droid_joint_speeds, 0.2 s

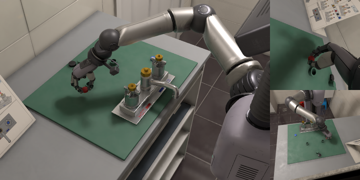R joints 115 45 62 91 -78 -44 8, 585 -109 46, 0 0 -100, 82 57 0, 15, tips 13 24 104, 20 51 106, 6 52 106, -8 34 49. Torso joints 611. Camera 148 544 815, 26 -66 -71, -93 -37 1

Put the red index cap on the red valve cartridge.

[0.01, 0.01, 0.00, 0.01, 0.00, -0.01, 0.00, 1.00, 0.000, 0.000, 0.000, 0.000, 0.000, 0.000, 0.000, 0.000, 0.000, 0.000, 0.005, -0.008, 0.000]
